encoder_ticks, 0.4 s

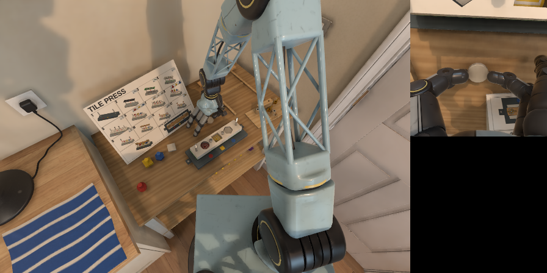R joints -15 40 5 116 -5 25 -104, 608 196 826, -2 2 -100, -61 79 2, 31, tips 0 -29 158, 30 106 171, 0 25 160, -30 107 170. Torso joints 510. Base. Head 1 59. Camera 8 205 1646, 52 1 -85, 2 -100 0
1876,2505,2104,3362,1992,2333,864,31,0,-29,158,30,106,171,0,25,160,-30,107,170,510,0,0,2048,2063,2715

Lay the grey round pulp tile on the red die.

1877,2500,2106,3362,1992,2340,864,16,0,-24,156,30,98,175,0,17,157,-30,99,175,510,0,0,2048,2062,2716
